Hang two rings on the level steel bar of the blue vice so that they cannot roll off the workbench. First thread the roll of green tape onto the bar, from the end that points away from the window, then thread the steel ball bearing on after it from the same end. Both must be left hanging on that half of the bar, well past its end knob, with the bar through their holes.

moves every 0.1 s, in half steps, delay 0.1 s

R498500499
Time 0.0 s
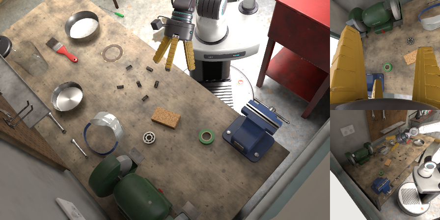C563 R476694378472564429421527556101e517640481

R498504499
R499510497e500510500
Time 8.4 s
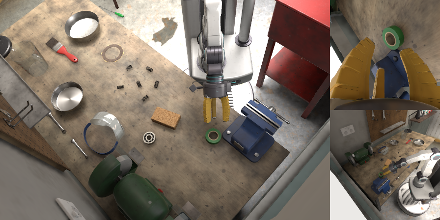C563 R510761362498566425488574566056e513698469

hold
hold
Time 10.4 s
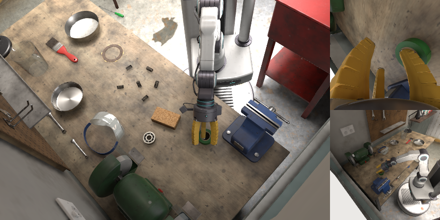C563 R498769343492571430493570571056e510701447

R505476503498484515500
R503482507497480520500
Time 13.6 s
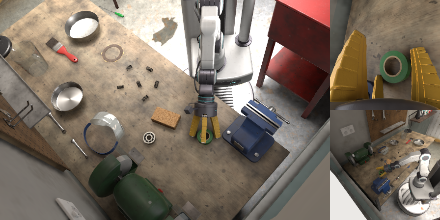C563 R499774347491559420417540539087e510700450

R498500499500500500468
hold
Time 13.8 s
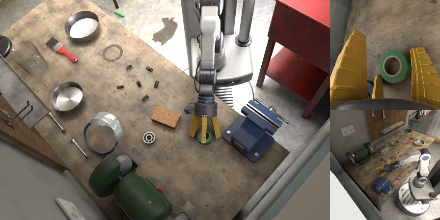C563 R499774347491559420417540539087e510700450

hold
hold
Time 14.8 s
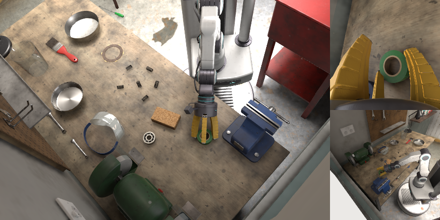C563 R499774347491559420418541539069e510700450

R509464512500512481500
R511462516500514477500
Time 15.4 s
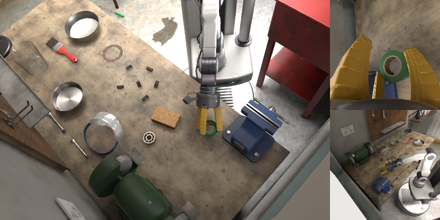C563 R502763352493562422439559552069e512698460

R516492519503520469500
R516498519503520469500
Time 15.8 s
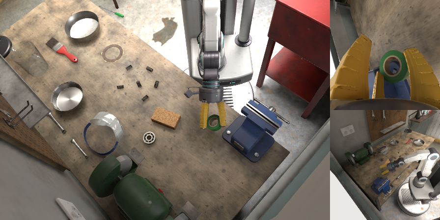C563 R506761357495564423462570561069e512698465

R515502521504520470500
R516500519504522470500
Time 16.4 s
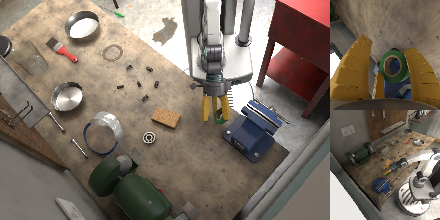C563 R511762364498568426502574568069e513698471

R516502519504522470500
R518502520504522470500
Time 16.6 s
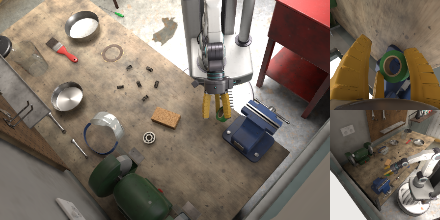C563 R512762366500568427516572568069e513698473

R517502522505522473500
R515504521505522473500
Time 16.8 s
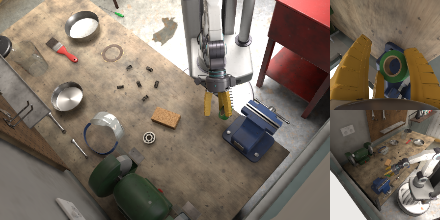C563 R514762369501570428529569567069e513698475

R516504519505522473500
R516504519505522473500
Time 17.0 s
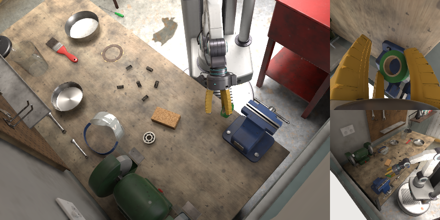C563 R516762371502571429542564565069e513698476

R517506522506522471500
R517506522506524471500
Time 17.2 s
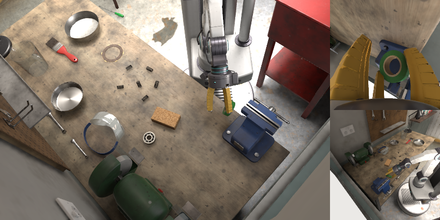C563 R518763373503572430553558562069e512698478

R515504521506524471500
R518506520507522474500
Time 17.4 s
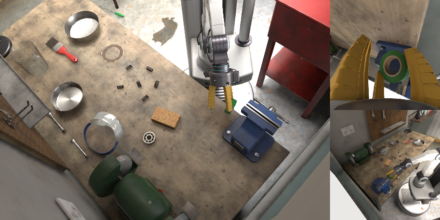C563 R519763376505573431565550557069e512698480

R518506520507522474500
R517506522508524472500
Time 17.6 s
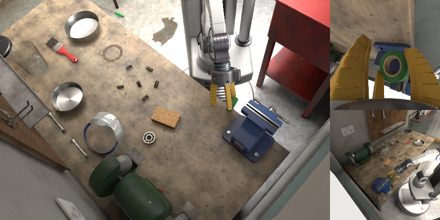C563 R521764378506574433574542553069e512698482

R517506522508524472500
R515506521508524475500
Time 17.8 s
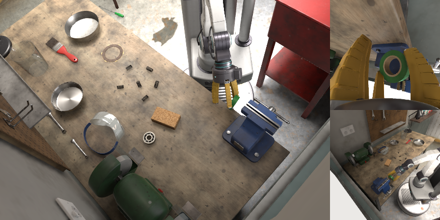C563 R523765381507575434582533546069e511698483

R516506519508522475500
R515504518506520478500
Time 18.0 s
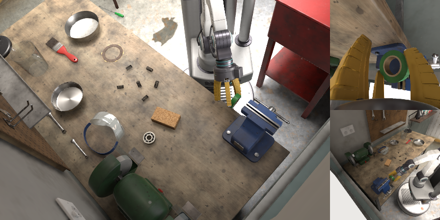C563 R525765383509576436589523539069e511699485

R512504514506516483500
R508502510506512487500
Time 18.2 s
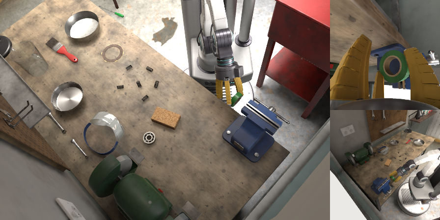C563 R526766385510577437593516533069e511699486

R505502503
hold
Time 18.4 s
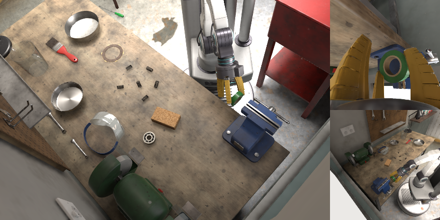C563 R527766386510578438595511530069e510699487

hold
R498500499498500499500
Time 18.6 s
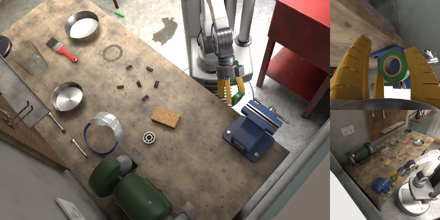C563 R527766386510578438595511530069e510699487

hold
hold
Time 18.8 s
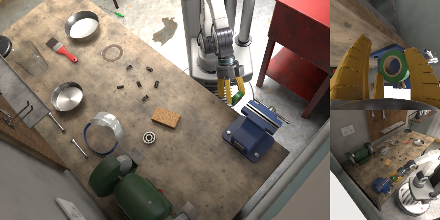C563 R527766386511577437595511530069e510699487

R513510510501496498500
R528520524499492497500
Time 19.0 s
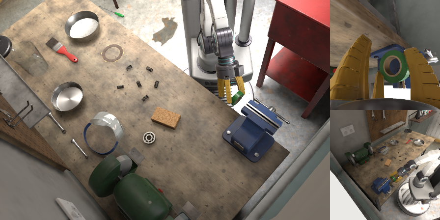C563 R528766387511577437595511530069e510699487

R540526534499490495500
R551528536501490491500
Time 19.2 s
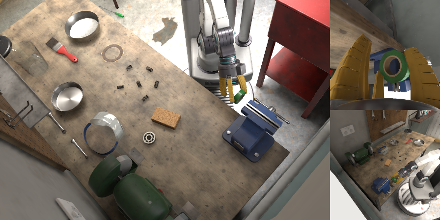C563 R531769390514577437594510533069e509699488

R555526522505492489500
R553520504507498488500
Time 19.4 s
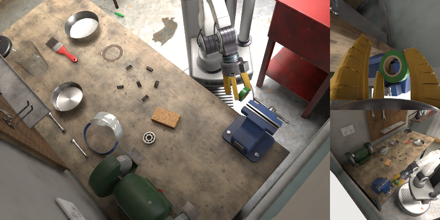C563 R536772394518576438593507536069e508700490

R544512489506500490500
R536504480504500493500
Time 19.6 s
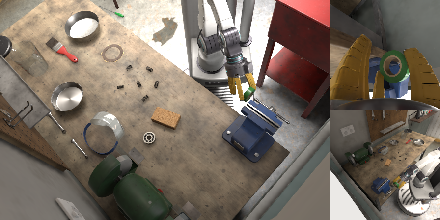C563 R542773393522577440593502536069e507699487

R531500477505500496500
R528500477505500496500
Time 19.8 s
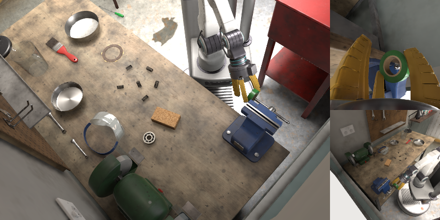C563 R545774391523578441593499536069e508699484

R526500481502500497500
R523500486502500497500
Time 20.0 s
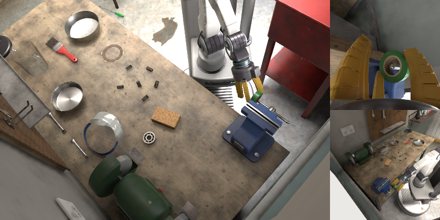C563 R548774389524578443593498536069e509698480

R521500489502500497500
R520500491502500497500
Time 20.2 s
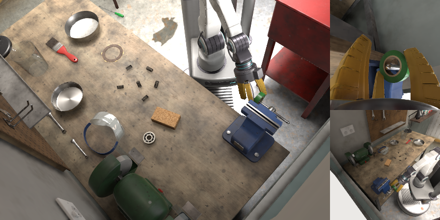C563 R550774387525579443593496536069e510698477

R517500492
R513500489501500498500
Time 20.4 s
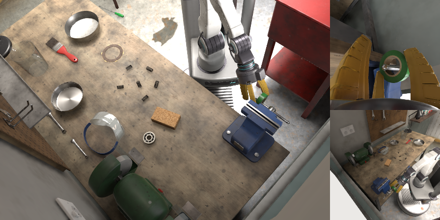C563 R553774386526579444593495536069e511698475

R512500488501500498500
R509500489
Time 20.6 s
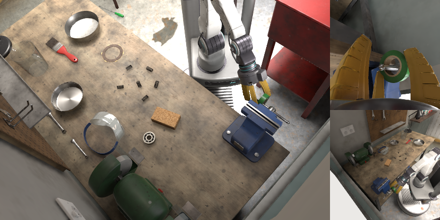C563 R554774385526579444593494536069e512698474

R504500493
hold
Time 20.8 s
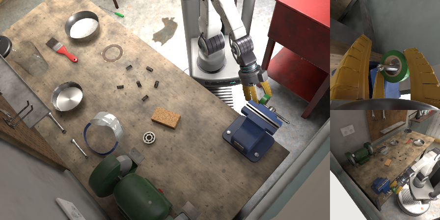C563 R554774385527579444593494536069e512698473

hold
R499500497500500500500
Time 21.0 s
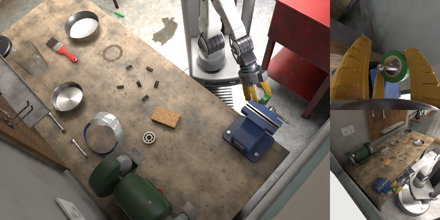C563 R555774385527579444593494536069e512698473

hold
hold
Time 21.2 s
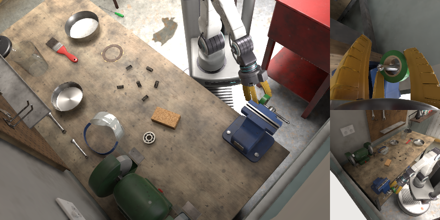C563 R554774385527579444593494536069e512698473

hold
R498500499
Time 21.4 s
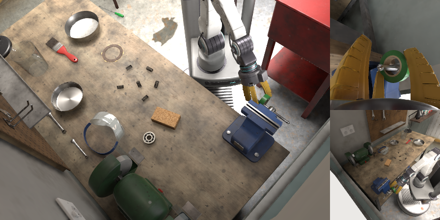C563 R554774385527579444593494536069e512698473

hold
hold
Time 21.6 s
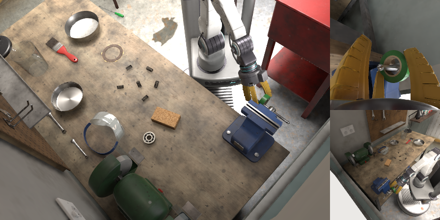C563 R554774385527579444593494536069e512698473

hold
R499500497500500500510
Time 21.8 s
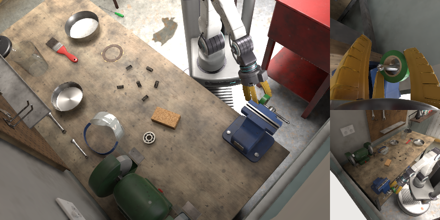C563 R554774385527579444593494536069e512698473

hold
hold
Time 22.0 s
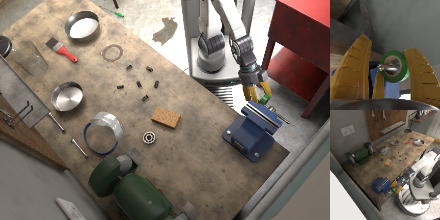C563 R554774385527579444593494536070e512698473

hold
hold
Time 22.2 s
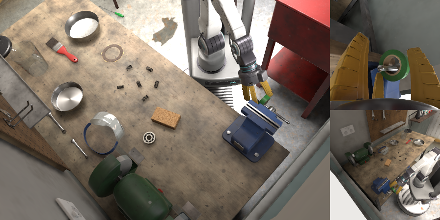C563 R554774385526579444593494536079e512698473

hold
hold
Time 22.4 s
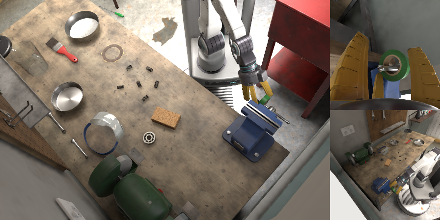C563 R554774385526579444593494536080e512698473

R500498496
hold
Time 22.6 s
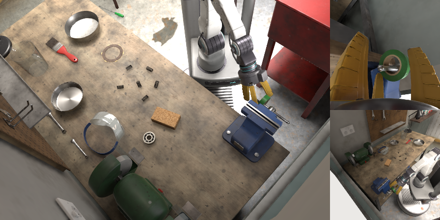C563 R554774385526579444593494536080e512698473

hold
R497484505499498502500
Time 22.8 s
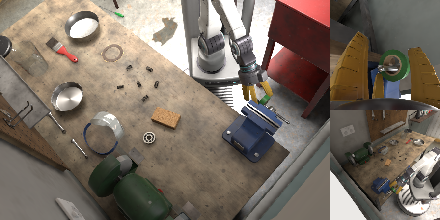C563 R554774385527579444593494536080e512698473

R490468517501496503500
R480458532500496504500
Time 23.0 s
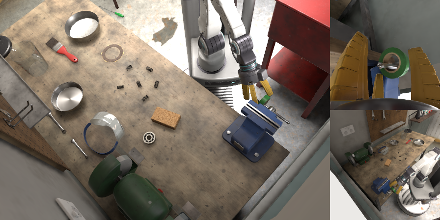C563 R554772386527579444593494537081e511698474

R469454535497494505493
R453462520493492512500
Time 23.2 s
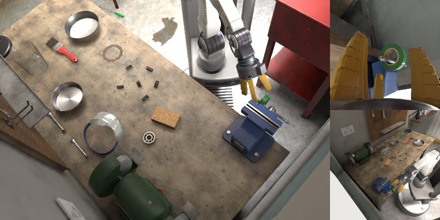C563 R552767390526579444592496538081e509698479

R437474499490492520500
R423484481489490526500
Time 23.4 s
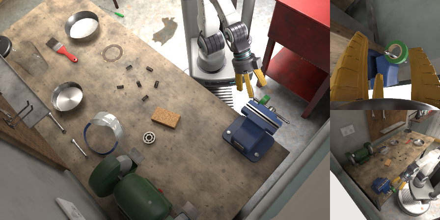C563 R546763392524578443591502541081e507699485

R410490471487488532500
R405494468488488535500
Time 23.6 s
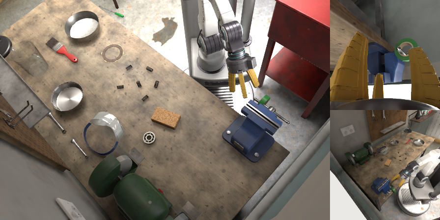C563 R538762390519578440588513545081e507699488

R403494467490488536500
R403494467493490535500
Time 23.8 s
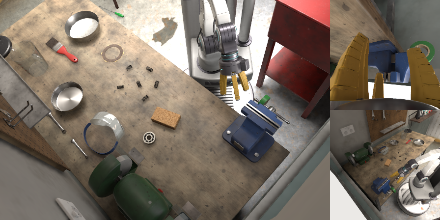C563 R529761387512577437584526548076e509699488

R403494467493490535500
R403496467494488536500
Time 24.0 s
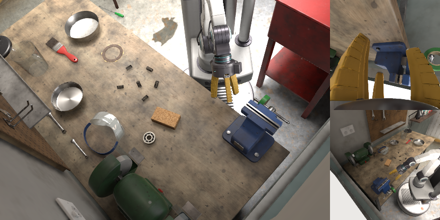C563 R520760383505576436577538551075e511699488

R404496470496486537500
R407494469499486537500
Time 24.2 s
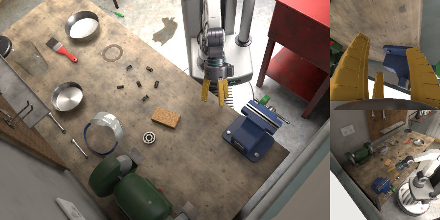C563 R511759380498575434569548554075e513699485

R410494471500486535500
R415496474503486534500
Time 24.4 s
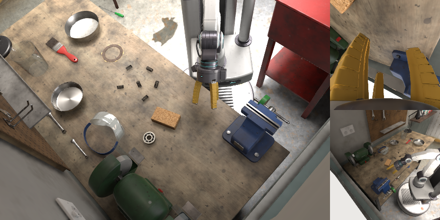C563 R502759377492575434559557557075e514698482

R421496475503484534500
R428498475503482534500
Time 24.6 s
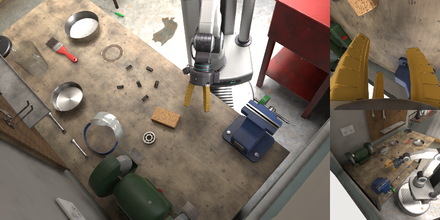C563 R494758375487574434548563561075e514698479

R434500478504480533500
R441500481506480532500
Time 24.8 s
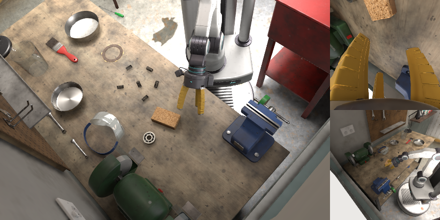C563 R487758372483573434535567565075e514698476

R448502482507480530500
R452502483506480529500
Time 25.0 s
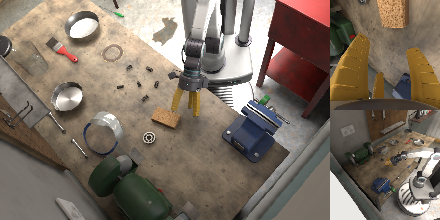C563 R482758370480572434522569569075e513698472

R454502484506478529500
R457502486507478530500
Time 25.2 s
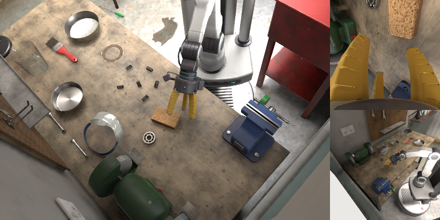C563 R477758368477571434509569572075e512698469

R457502486507478530500
R460502485507478530500
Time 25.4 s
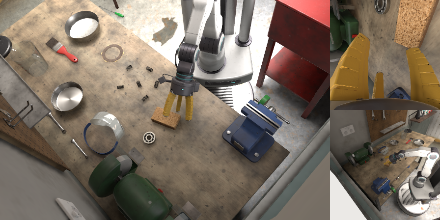C563 R473758367475571434495567574075e511698467

R458504484508478529500
R455506482510478530500
